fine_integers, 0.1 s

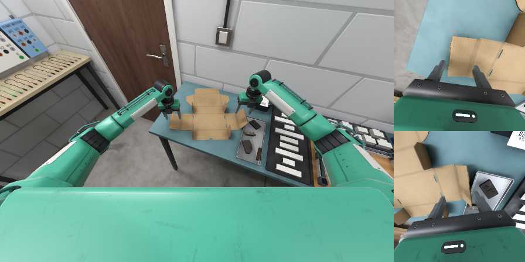R 644 -270 101, 0 7 -100, 0 -100 -7, 70. L 642 142 54, -1 -7 -100, 2 -100 7, 69. Base. Head 0 56. Camera 127 -1 671, 56 0 -83, 0 -100 0
64426,-26971,10061,-30705,21,45,6973,64220,14235,5385,30703,230,-95,6947,0,0,0,-14,9776

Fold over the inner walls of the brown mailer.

64431,-27005,9854,-30708,-10,57,6973,64220,14201,5191,30709,212,-80,6947,2,-2,-1,-25,9785
